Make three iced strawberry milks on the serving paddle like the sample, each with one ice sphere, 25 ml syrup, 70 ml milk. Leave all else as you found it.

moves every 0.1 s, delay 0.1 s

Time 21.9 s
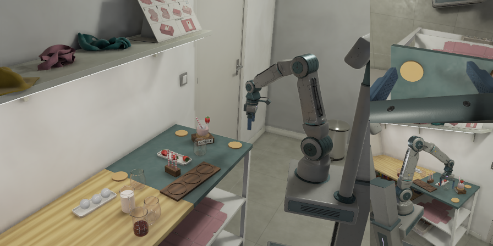C524 R589705690500600500468500405110e632601627

hold
R500495499
R500487498500500501500
R500474495501499504500
R499461493503499508500
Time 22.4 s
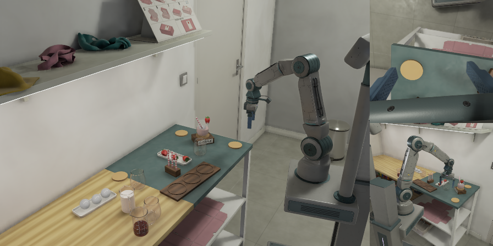C524 R589701690499600500468499405110e633600626

R498451491505498511500
R497447490505497514500
R497446490505497515500
R497445491505497515500
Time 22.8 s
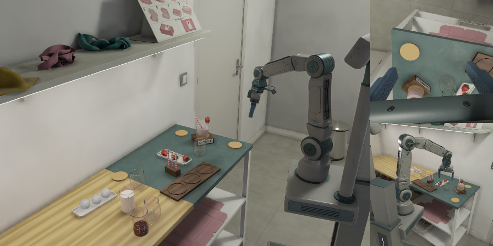C524 R588681686482598505471500404110e644597614

R497446491505497514500
R497448491504497513500
R498458492502498510500
R499470495501499505500
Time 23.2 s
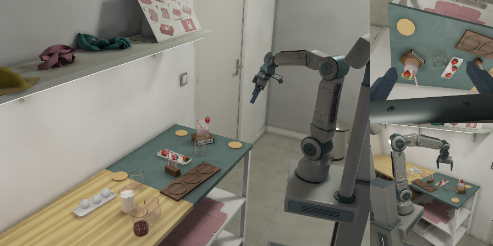C524 R587659682463592510475500403110e654596602

R499483497
R499493499500500500500
hold
hold
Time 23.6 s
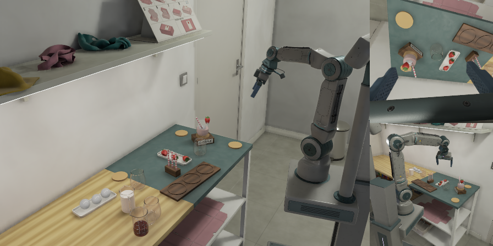C524 R586652681460591510475500403110e656596599

R495501495500499501500
R489500488500497501500
R484500481501493502500
R481500477501488504500
R480500475501484505500
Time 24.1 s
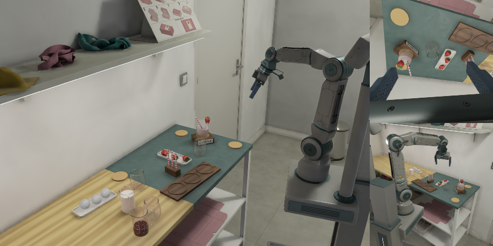C524 R583653677458590509480500402110e657596598

R480499476501483506500
R480499476500483506500
R481499476499483506500
R481499476499483506500
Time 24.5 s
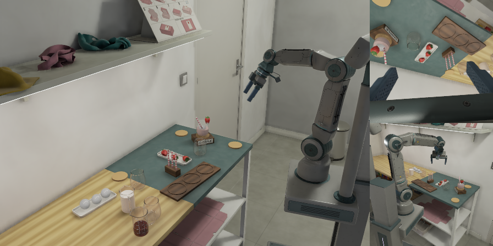C524 R575652666450587499503500400110e659597598

R481499477499483506500
R481499477499483506500
R481499476499483506500
R481500475498484505500
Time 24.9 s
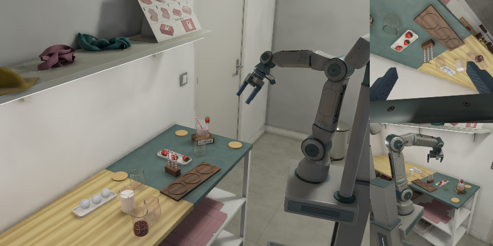C524 R567652656445582485527500404110e659596599

R481499474498485504500
R483499478499490503500
R487500484499495502500
R494500491499498501500
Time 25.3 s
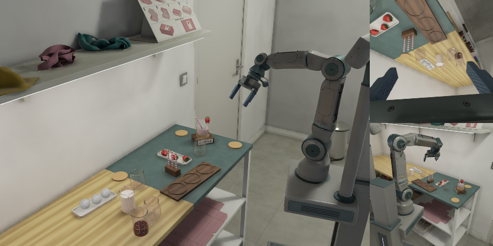C524 R559652646445579472546500411110e656596602

R498500497
hold
hold
B500500502
B500500507
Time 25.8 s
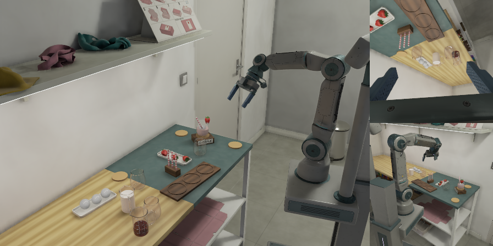C524 R558652644445578470547500412110e656596602

B500500515
B500500525
B500500533
R500500499 B500500541
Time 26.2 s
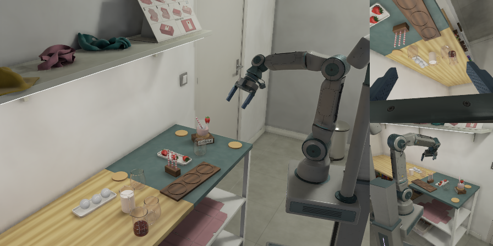C524 R556652638446578468551500414110e656596602

B500500547
B500500554
B500500560
B500500566
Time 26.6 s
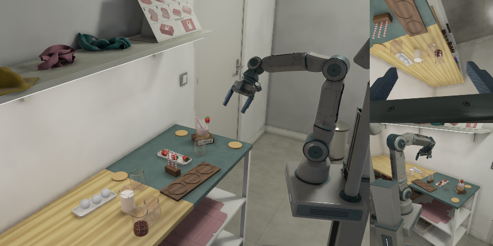C524 R551652623451578460563500422110e656596600

B500500571
R500500499 B500500576
B500500580
B500500584
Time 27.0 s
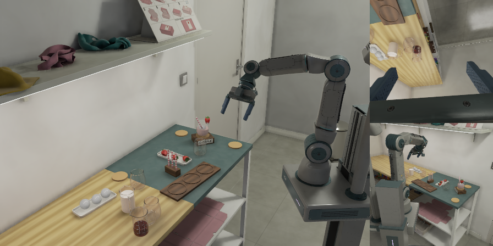C524 R549652599460578451578500437110e656596599

B500500586
B500500588
B500500588
B500500589
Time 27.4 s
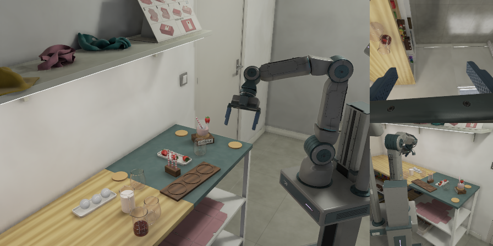C524 R553652570474578443591500458110e657596597

B500500588
B500500586
B500500584
B500500581
